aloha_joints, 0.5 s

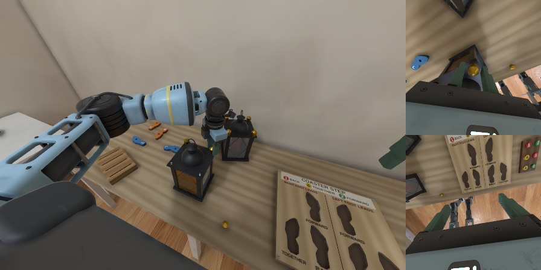R joints -3 141 39 105 134 -81 40, 438 -268 405, 0 0 -100, 0 -100 0, 110. L joints 110 30 -89 88 88 -91 -166, 544 148 189, 0 1 -100, -69 -72 0, 36. Torso joints 442. Base. Head 23 40. Camera 171 33 592, 70 30 -65, 39 -92 0
[1.927, 0.518, -1.545, 1.530, 1.539, -1.586, -2.894, 0.32, -0.051, 2.455, 0.682, 1.832, 2.334, -1.418, 0.699, 1.00, 0.442, 0.000, 0.000, 0.000, 0.400, 0.705]

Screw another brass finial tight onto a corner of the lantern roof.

[1.911, 0.519, -1.521, 1.533, 1.524, -1.599, -1.886, 0.32, -0.051, 2.455, 0.682, 1.832, 2.334, -1.417, 0.699, 1.00, 0.443, 0.000, 0.000, 0.000, 0.400, 0.704]
